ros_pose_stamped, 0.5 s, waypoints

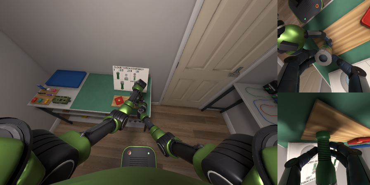R 623 23 54, 73 42 -54, -50 87 0, 24, tips 0 -21 145, 12 21 146, -12 19 146. L 626 26 136, -11 -10 -99, 67 72 -15, 35, tips 0 27 144, 12 -25 146, -12 -25 146. Camera 107 2 965, 57 2 -82, 3 -100 0
right_pose: {position: {x: 0.6232, y: 0.0232, z: 0.0544}, orientation: {x: -0.227, y: 0.849, z: 0.122, w: 0.462}}
right_gripper: {position: 0.0242}
right_thumb: {thumb_x: 0.0000, thumb_y: -0.0210, thumb_z: 0.1446}
right_index: {index_x: 0.0115, index_y: 0.0211, index_z: 0.1457}
right_middle: {middle_x: -0.0115, middle_y: 0.0194, middle_z: 0.1456}
left_pose: {position: {x: 0.6262, y: 0.0261, z: 0.1363}, orientation: {x: -0.365, y: -0.928, z: 0.067, w: 0.034}}
left_gripper: {position: 0.0354}
left_thumb: {thumb_x: 0.0000, thumb_y: 0.0275, thumb_z: 0.1444}
left_index: {index_x: 0.0115, index_y: -0.0249, index_z: 0.1463}
left_middle: {middle_x: -0.0115, middle_y: -0.0252, middle_z: 0.1464}

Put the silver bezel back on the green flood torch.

right_pose: {position: {x: 0.6232, y: 0.0235, z: 0.0548}, orientation: {x: -0.227, y: 0.848, z: 0.123, w: 0.463}}
right_gripper: {position: 0.0092}
right_thumb: {thumb_x: 0.0000, thumb_y: 0.0034, thumb_z: 0.1344}
right_index: {index_x: 0.0115, index_y: -0.0014, index_z: 0.1369}
right_middle: {middle_x: -0.0115, middle_y: -0.0019, middle_z: 0.1368}
left_pose: {position: {x: 0.6285, y: 0.0251, z: 0.1353}, orientation: {x: -0.741, y: -0.668, z: 0.045, w: 0.050}}
left_gripper: {position: 0.0209}
left_thumb: {thumb_x: 0.0000, thumb_y: 0.0000, thumb_z: 0.1341}
left_index: {index_x: 0.0115, index_y: -0.0020, index_z: 0.1383}
left_middle: {middle_x: -0.0115, middle_y: -0.0014, middle_z: 0.1375}
